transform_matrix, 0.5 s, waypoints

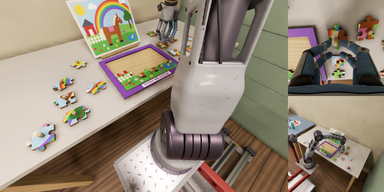R 737 -326 53, 0 0 -100, -5 -100 0, 20, tips 18 -18 147, 18 18 147, -18 17 146, -18 -18 147. Base. Camera 302 146 328, 49 -36 -79, -59 -81 0
matrix: 0.999 -0.051 0.001 0.737 -0.051 -0.999 -0.002 -0.326 0.001 0.002 -1.000 0.053; gripper: 0.020; thumb: 0.018 -0.018 0.147; index: 0.018 0.018 0.147; middle: -0.018 0.017 0.146; ring: -0.018 -0.018 0.147
base: 0.000 0.000 0.000

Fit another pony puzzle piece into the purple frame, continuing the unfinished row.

matrix: 0.999 -0.046 -0.002 0.737 -0.046 -0.999 -0.004 -0.326 -0.002 0.005 -1.000 0.025; gripper: 0.009; thumb: 0.018 -0.012 0.147; index: 0.018 0.013 0.147; middle: -0.018 0.013 0.146; ring: -0.018 -0.013 0.147
